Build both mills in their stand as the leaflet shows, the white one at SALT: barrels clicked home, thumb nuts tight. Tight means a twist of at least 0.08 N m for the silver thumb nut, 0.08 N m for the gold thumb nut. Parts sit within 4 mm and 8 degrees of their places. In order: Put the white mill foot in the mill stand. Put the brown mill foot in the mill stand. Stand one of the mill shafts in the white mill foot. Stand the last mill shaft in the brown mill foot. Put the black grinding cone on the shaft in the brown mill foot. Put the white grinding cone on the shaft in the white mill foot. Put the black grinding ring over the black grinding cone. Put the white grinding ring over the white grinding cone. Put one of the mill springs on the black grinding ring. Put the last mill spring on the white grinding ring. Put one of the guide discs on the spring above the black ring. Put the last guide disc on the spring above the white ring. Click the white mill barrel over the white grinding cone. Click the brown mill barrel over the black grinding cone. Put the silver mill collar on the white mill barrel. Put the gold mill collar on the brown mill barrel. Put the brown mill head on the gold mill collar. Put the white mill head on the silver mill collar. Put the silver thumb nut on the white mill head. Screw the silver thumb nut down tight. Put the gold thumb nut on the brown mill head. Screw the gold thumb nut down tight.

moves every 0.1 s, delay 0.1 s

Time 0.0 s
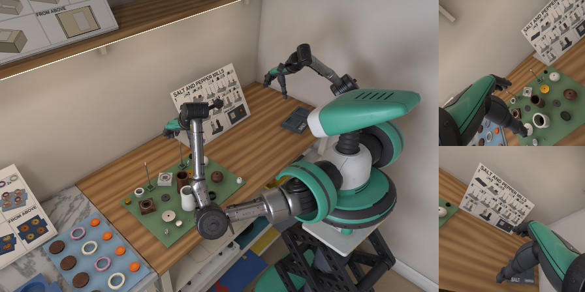C541 R555675544500600500438500578096t515488623i521606624m504606625r487607622l472604602e632677554 L465677461499600500563501422096t515512623i521394624m504394625r487393622l472396602e489697395

hold
R501496499e504493499 L501496499
R501487498e510479496 L501488498e501491502
R502478498501500501500e514468494 L502478498501500501500e502483503
R502474498e513465493 L502474499e502479504
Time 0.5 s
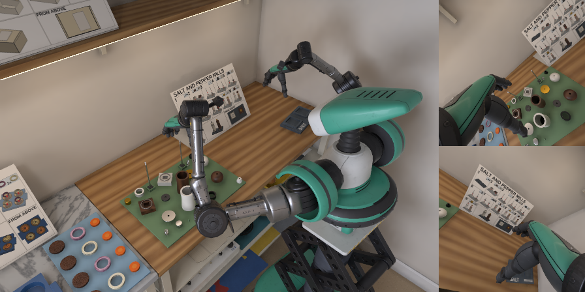C541 R555671544500600500438500578096t515488623i521606624m504606625r487607622l472604602e634673553 L465673461499600500562501422096t515512623i521394624m504394625r487393622l472396602e489695395

R501475500e509468493 L501475500500500500500e502478506
R500479501e508472494 L499479501e502480504
R498486502e507477495 L498486502e503484500
R498496503499500499500e506487498 L499496502499500500500e503492499
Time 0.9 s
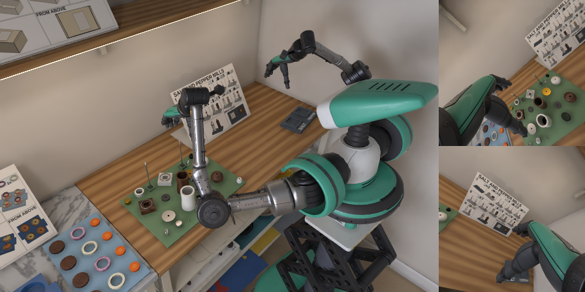C541 R555661543499600501438499578096t515488623i521606624m504606625r487607622l472604602e638660550 L466663461499600501563501422096t515512623i521394624m504394625r487393622l472396602e490686397

hold
L500501501
hold
hold
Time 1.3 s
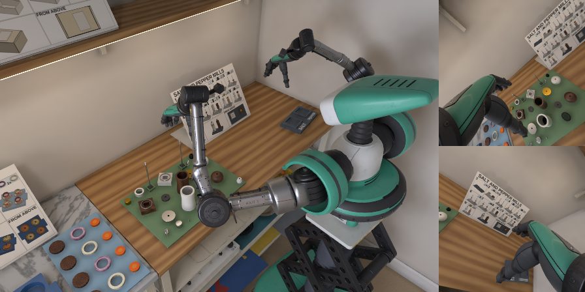C541 R555661544500600500438500578096t515488623i521606624m504606625r487607622l472604602e639656550 L465663461499600500563501422096t515512623i521394624m504394625r487393622l472396602e491684397

L500508491500498500500e504501481
L500516482500496500500e509503465
L499520477501495499500e513503459
L500519478501495499500e516500459
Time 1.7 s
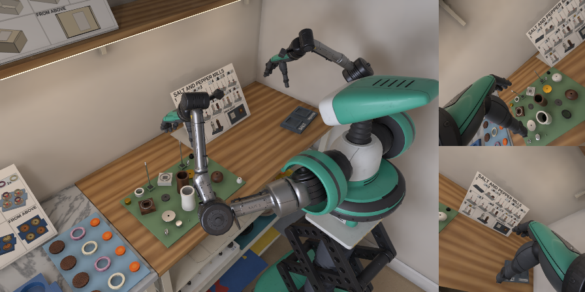C541 R555661544500600500438500578096t515488623i521606624m504606625r487607622l472604602e639657550 L465667458499600500565500424096t515512623i521394624m504394625r487393622l472396602e493685390

L501519480500496500500e514507471
L501520481499496500500e509524490
L500529474500494500500e511543498
L499537466500491499500e518549493
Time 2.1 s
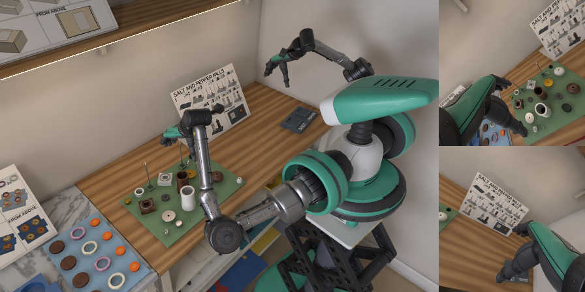C541 R555661544500600500438500578096t515488623i521606624m504606625r487607622l472604602e639656550 L466676449499600501570501428096t515512623i521394624m504394625r487393622l472396602e498690378

L499540460499490499500e526545486
L500538460499491500500e530536481
L501530468499493500500e528526481
L501522478498495499500e520514486
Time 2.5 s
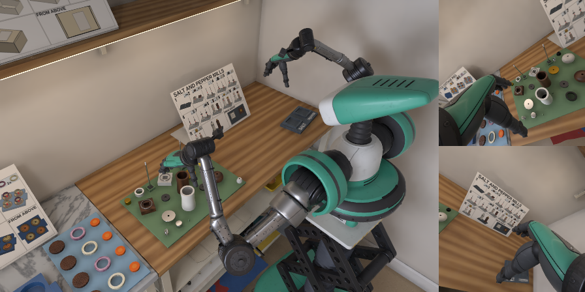C541 R555661544500600500437500578096t515488623i521606624m504606625r487607622l472604602e639656550 L465690435499600501578502437096t515512623i521394624m504394625r487393622l472396602e508709373

L500510490e510505492
L499504497499499500500e503501497
hold
L500500500
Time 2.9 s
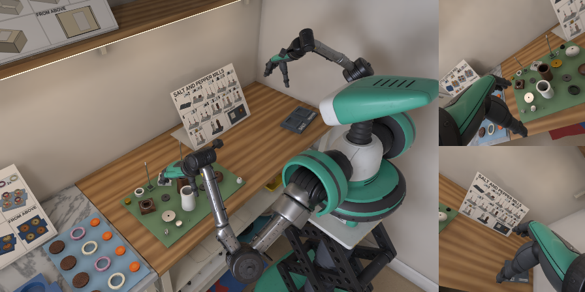C541 R555661544500600500438500578096t515488623i521606624m504606625r487607622l472604602e639656550 L465696429499600500581501441096t515512623i521394624m504394625r487393622l472396602e514713370

hold
B501505501
B502514504
B503525507
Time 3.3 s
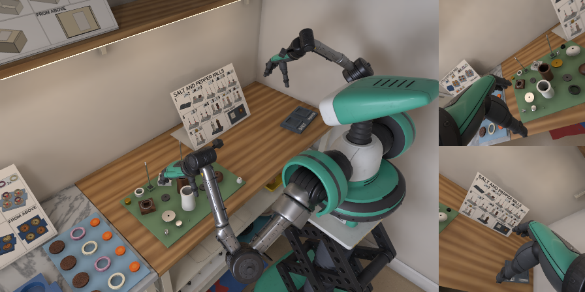C541 R554661544500600500437500578096t515488623i521606624m504606625r487607622l472604602e638656549 L465695429498600500581501441096t515512623i521394624m504394625r487393622l472396602e513713369

B503534510
B504542513
B505549515
B506554516
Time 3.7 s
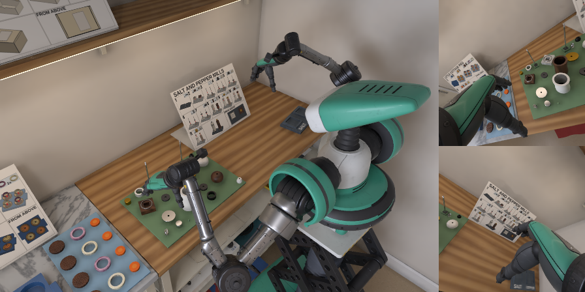C541 R537661533500600500435500576096t515488623i521606624m504606625r487607622l472604602e624657543 L452696415499600500583501444096t515512623i521394624m504394625r487393622l472396602e504713359

B506558517
R499500499 B506559518
B506559518
B506556517
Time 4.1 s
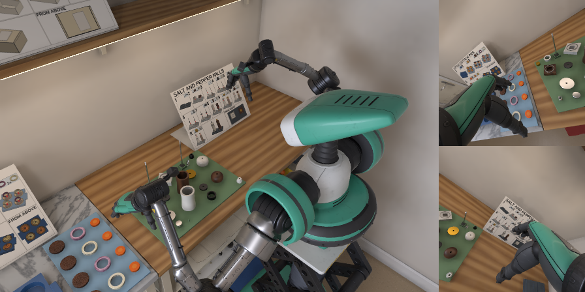C541 R515661518500600500432500573096t515488623i521606624m504606625r487607622l472604602e599657530 L435696397499600500585501447096t515512623i521394624m504394625r487393622l472396602e488713341

B505552515
B504546513
B504538511
B504529509
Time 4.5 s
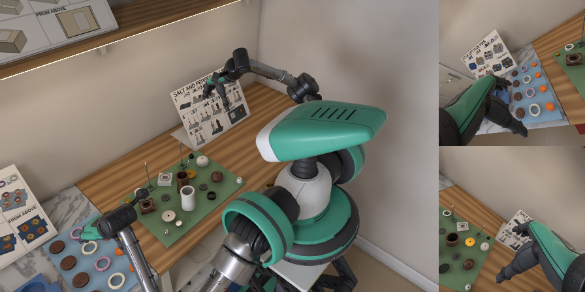C541 R493661501501600500428500570096t515488623i521606624m504606625r487607622l472604602e576657517 L418696376499600500587501451096t515512623i521394624m504394625r487393622l472396602e474713323

B502519506
hold
hold
hold
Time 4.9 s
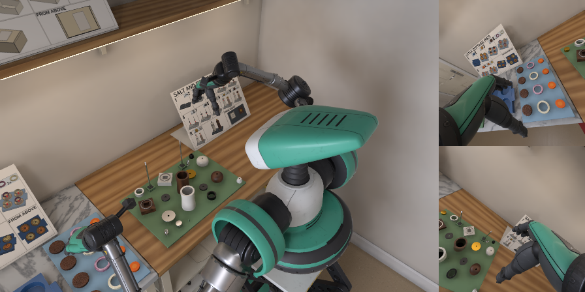C541 R484661494501600501427500568096t515488623i521606624m504606625r487607622l472604602e567656512 L412696368499600500588501453096t515512623i521394624m504394625r487393622l472396602e469713316

hold
hold
hold
hold
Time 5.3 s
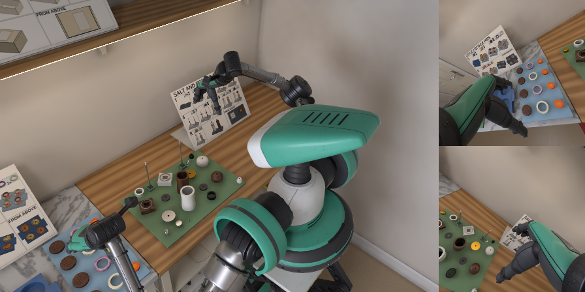C541 R485661494500600500427500568096t515488623i521606624m504606625r487607622l472604602e568657512 L412696368499600500588501453096t515512623i521394624m504394625r487393622l472396602e469713316

hold
hold
hold
hold
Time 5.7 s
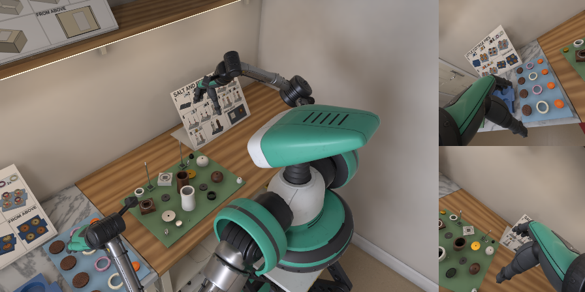C541 R485661494500600500427500568096t515488623i521606624m504606625r487607622l472604602e568657512 L413696369499600500588501453096t515512623i521394624m504394625r487393622l472396602e469713316

hold
Ri498500500m500488501r500494501l500499500
Ri496500500m500457488r500467498l502482507
Ri495500500m502442464r502439474l505451500
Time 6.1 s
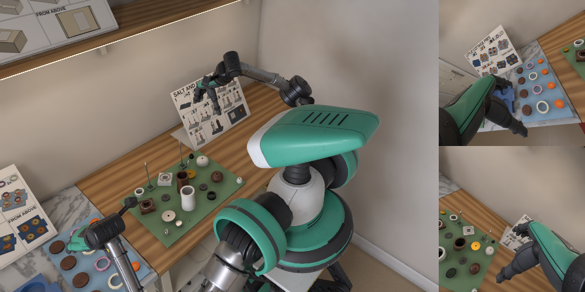C541 R485661494500600500427500568096t515488623i520606624m504598626r487602622l472603603e568657512 L412696368499600500588501453096t515512623i521394624m504394625r487393622l472396602e469713316

Rm502457455r502446453l507438474
Ri498500500m502481466r504471452l505458454
Rr502493474
Rm500498493r500499492l501500481
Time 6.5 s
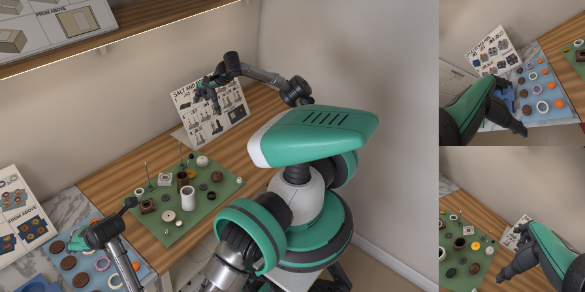C541 R485661494500600500427500569071t515488623i516605624m506544580r490540574l478538571e568657512 L412696368499600500588501453096t515512623i521394624m504394625r487393622l472396602e469713316

Rm500500496r500500495l501501493
hold
R499501498499500500500r500501497
R497503494496499501500
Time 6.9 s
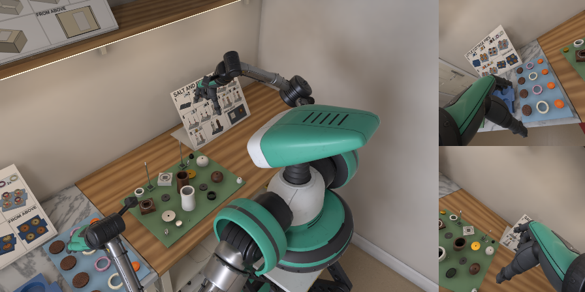C541 R485661494500600500427500568072t515488623i515606624m506544575r490540567l479540560e568656512 L412696368499600500588501453096t515512623i521394624m504394625r487393622l472396602e469713316

R494505489493499502500r500500499l500499500e500500500
R492507484490499502500e500500500
R491509478487499502500e499501500
R489511473484499502500e498502500
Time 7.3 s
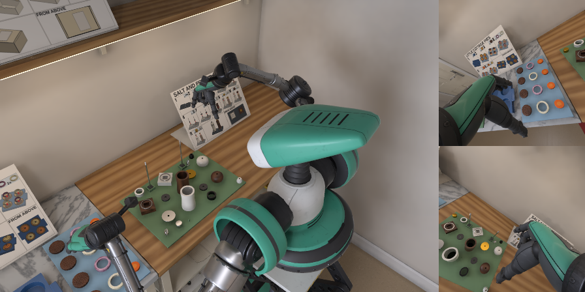C541 R482664488498599489426506567072t515488623i515606624m506544575r490540566l479539560e567657512 L412696368499600500588501453096t515512623i521394624m504394625r487393622l472396602e469713316

R488511468480499503500e498503500
R488510463476500502500e498503500
R489509458472501501500e497504500
R489504454468503500500e499502500
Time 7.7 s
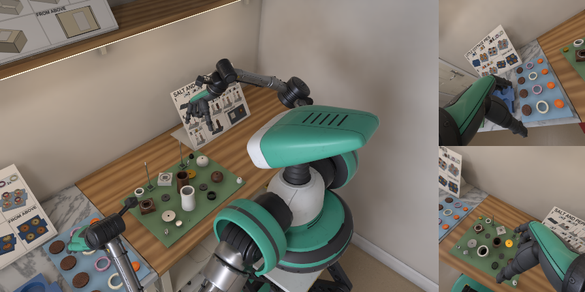C541 R477668473496591459425524562072t515488623i515606624m506544575r490540566l479539560e566658512 L412696368499600500588501453096t515512623i521394624m504394625r487393622l472396602e469713316

R490502451464505498500e498503500 Le501499500
R491497450461508495500e496504500
R491491451457510492500e496505501
R490484454454512489500e496504500
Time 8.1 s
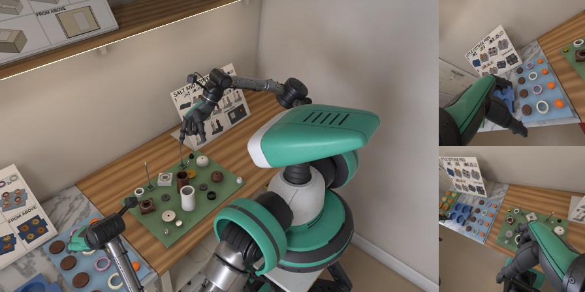C541 R473667451494559420432557547072t515488623i515606624m506544575r490540566l479539560e564659512 L412696368499600500588501453096t515512623i521394624m504394625r487393622l472396602e469713316

R488480460452515484500e495506500
R484474467449517480500e496505500
R480473477447519475500e496506500
R475473488446520471500e496506500
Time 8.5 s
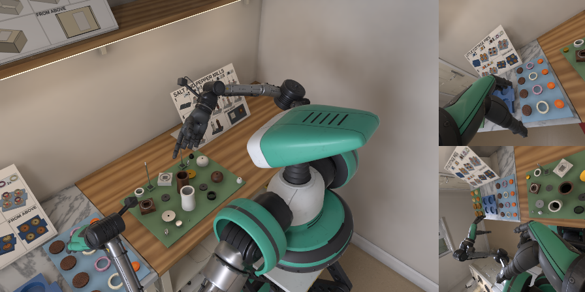C541 R466656434479497402458591506072t515488623i515606624m506544575r490540566l479539560e562660511 L412696368499600500588501453096t515512623i521394624m504394625r487393622l472396602e469713316

R470476500445521467500e496506500
R464484512444522463500e495509500
R459494522443523459500e496508500
R460503521444522457500e493504498
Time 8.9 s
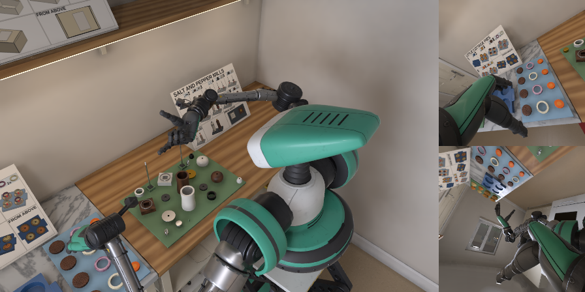C541 R451645436438451439496580440072t515488623i515606624m506544575r490540566l479539560e560663511 L412696368499600500588501453096t515512623i521394624m504394625r487393622l472396602e469713316

R467505503447517457500
R475505484448513457500
R478507479448513457500
R479512485449516458500
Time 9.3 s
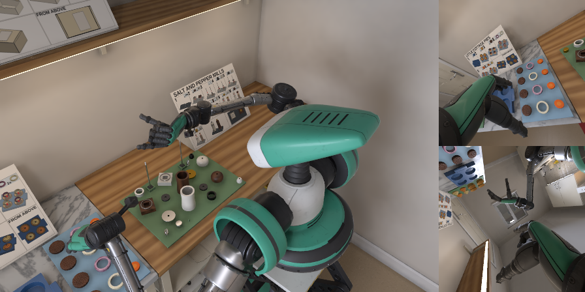C541 R436648438403478489508513401072t515488623i515606624m506544575r490540566l479539560e555663509 L412696369499600500588501453096t515512623i521394624m504394625r487393622l472396602e469713316

R483519490451518460500e481497488
R490526491452520461500e483496488
R497530490454522462500e483499488
R503533487457522463500e483498487
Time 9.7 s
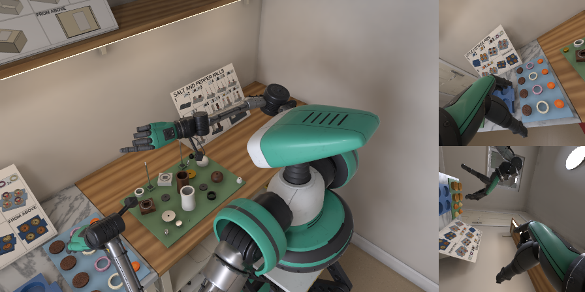C541 R430660434408538511470450418072t515488623i515606624m506544575r490540566l479539560e547661503 L412696368499600500588501453096t515512623i521394624m504394625r487393622l472396602e469713316

R509537485460523464500e484498487
R515537484464525466500e485494486
R521536484469526468500e486494486
R525535486473526470500e487497487
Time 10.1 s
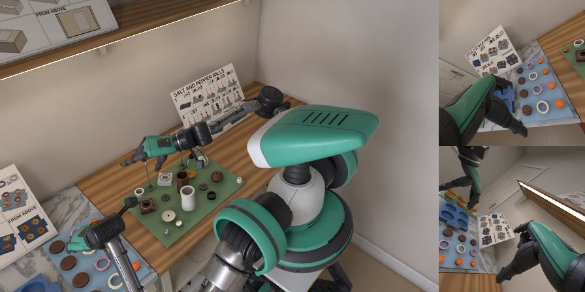C541 R434675429438578504426443463072t515488623i515606624m506544575r490540566l479539560e541660498 L412696368499600500588501453096t515512623i521394624m504394625r487393622l472396602e469713316

R527530487477526472500e488496487
R529528489482526475500e489496488
R523520506490525480500e493498492
R514509528498522485500e499500499
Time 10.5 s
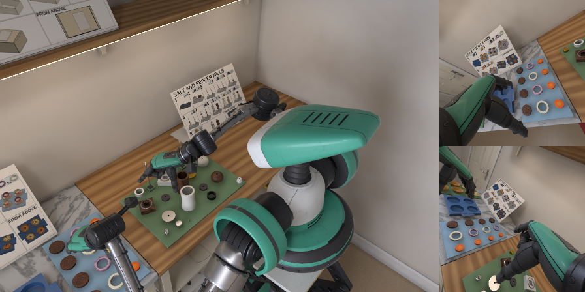C541 R447689423473596490404474511072t515488623i515606624m506544575r490540566l479539560e536658493 L412696368499600500588501453096t515512623i521394624m504394625r487393622l472396602e469713316

R508499541503519488500e502500502
R508499541504517490500e503502504
R509499535503515491500e503503504
R509499529503512492500e502503503
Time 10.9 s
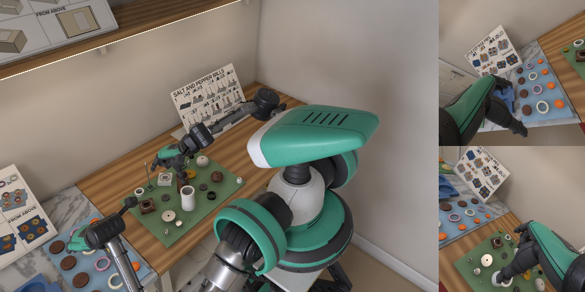C541 R453692439490599496409493542072t515488623i515606624m506544575r490540566l479539560e536659494 L412696368499600500588501453096t515512623i521394624m504394625r487393622l472396602e469713316

R508498524503510493500e502500502
R507499519502508495500e502500502
R505498513501505496500e501500501
R503498508501503498500
